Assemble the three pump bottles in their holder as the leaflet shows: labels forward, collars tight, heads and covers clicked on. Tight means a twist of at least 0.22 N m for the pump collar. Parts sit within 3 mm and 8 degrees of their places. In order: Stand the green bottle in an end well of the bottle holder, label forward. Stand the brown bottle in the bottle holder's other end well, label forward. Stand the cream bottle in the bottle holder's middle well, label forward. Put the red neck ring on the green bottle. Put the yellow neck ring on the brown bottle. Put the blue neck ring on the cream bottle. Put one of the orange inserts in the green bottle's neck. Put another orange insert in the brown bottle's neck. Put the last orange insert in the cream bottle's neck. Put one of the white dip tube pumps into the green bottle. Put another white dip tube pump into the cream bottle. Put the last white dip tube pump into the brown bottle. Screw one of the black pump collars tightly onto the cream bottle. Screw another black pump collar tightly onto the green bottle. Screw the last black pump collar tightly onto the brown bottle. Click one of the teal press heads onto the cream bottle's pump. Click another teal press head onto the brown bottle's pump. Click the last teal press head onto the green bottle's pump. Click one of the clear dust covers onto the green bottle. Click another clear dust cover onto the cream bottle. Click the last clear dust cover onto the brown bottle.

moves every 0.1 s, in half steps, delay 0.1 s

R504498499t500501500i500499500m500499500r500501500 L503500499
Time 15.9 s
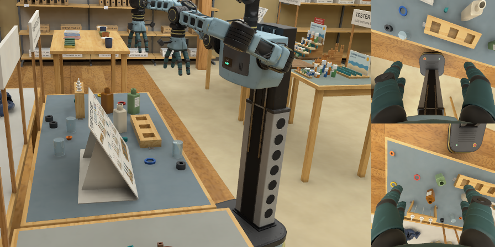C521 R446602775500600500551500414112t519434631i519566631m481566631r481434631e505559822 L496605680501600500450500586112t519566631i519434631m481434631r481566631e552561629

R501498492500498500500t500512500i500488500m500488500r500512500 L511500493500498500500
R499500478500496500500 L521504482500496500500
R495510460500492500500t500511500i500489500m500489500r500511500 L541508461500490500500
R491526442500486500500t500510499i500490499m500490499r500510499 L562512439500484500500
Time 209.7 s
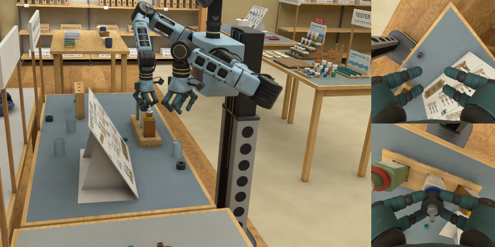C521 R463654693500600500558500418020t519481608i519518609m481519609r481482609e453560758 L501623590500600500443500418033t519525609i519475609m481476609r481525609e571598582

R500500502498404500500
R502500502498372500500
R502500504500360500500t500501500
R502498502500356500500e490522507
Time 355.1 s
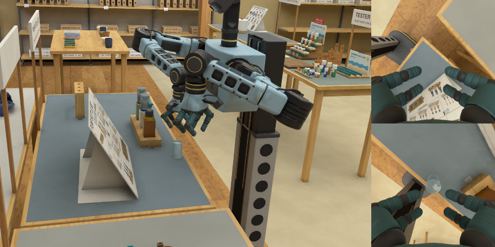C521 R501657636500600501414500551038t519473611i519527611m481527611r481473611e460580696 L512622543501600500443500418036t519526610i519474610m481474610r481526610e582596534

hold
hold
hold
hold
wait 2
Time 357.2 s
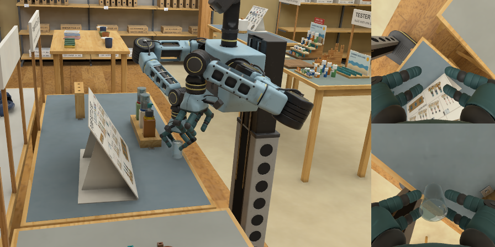C521 R501676635500600500414500551032t519476609i519524610m481524609r481475610e460590692 L512622543501600500443500418036t519526610i519474610m481474610r481526610e582596534

Rt500505500i500496499m500495500r500504499
Rt500505500i500495499m500495500r500504499
Rt500505500i500495500m500495500r500505500
Rt500499500i500495500m500501500r500505500
Rt500501499i500499499m500498499r500502499
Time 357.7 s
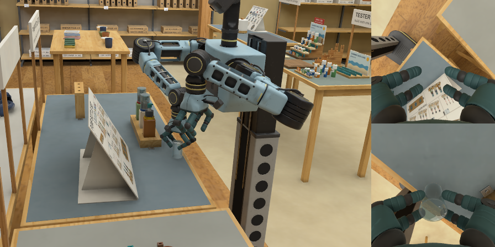C521 R501676635500600500414500551023t519481609i519520609m481520610r481479609e460590692 L512622543501600500443500418036t519526610i519474610m481474610r481526610e582596534

Rt500504497i500495496m500494496r500505496
Rt500507496i500492494m500489494r500508494
Rt500507496i500491494m500489493r500509494
Rm500490494
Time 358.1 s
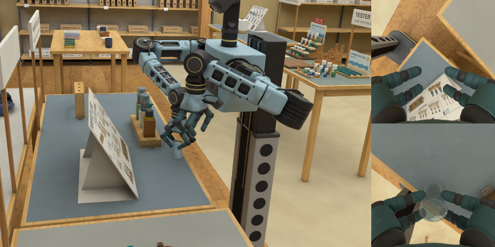C521 R501676635500600500414500551021t519482608i519519608m481519608r481481608e460590692 L512622543501600500443500418036t519526610i519474610m481474610r481526610e582596534

Ri500492496m500491495
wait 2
R500488502
R500474502
R500446504e499466510
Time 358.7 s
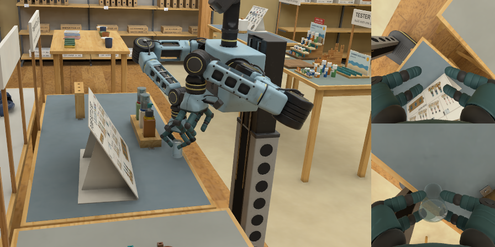C521 R501675635500600500414500551020t519482608i519518608m481519608r481481608e460589693 L512622543501600500443500418036t519526610i519474610m481474610r481526610e582596534

R498420506
R495388510
R489366513
R479350525
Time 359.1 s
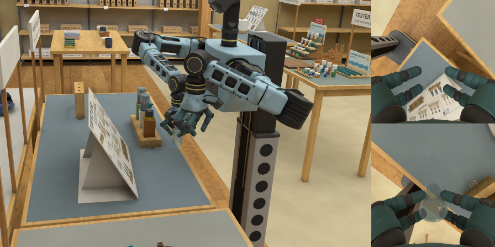C521 R500657636500600499414501551020t519482608i519518608m481519608r481481608e460580698 L512622543501600500443500418036t519526610i519474610m481474610r481526610e582596534

R468346536
R453352554
R436366571
R421394586
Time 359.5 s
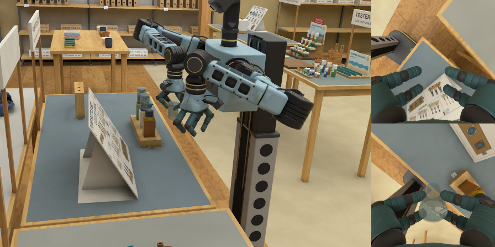C521 R492632644500600498414501551020t519482608i519518608m481519608r481481608e461570715 L512622543501600500443500418036t519526610i519474610m481474610r481526610e582596534

R413422595
R413454595e528508614
R419476588
R432496576
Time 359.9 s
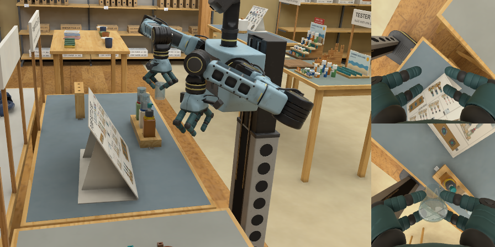C521 R477622659501600498414501551020t519482608i519518608m481519608r481481608e466571736 L512622543501600500443500418036t519526610i519474610m481474610r481526610e582596534

R445510561
R464528542
R481540523
R493538510
